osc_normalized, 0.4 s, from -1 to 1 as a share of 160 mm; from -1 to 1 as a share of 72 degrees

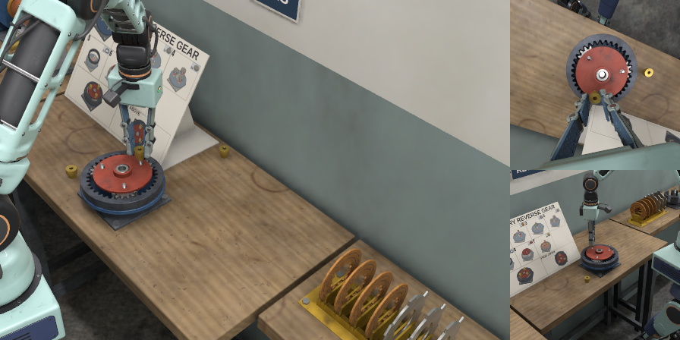R 405 249 124, 0 0 -100, -71 70 0, 25. Base. Camera -28 -714 934, 48 61 -64, 82 -57 7

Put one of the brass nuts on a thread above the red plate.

[0.000, -0.006, -0.024, 0.000, 0.000, 0.000, 0.78, 0.000, 0.000, 0.000]
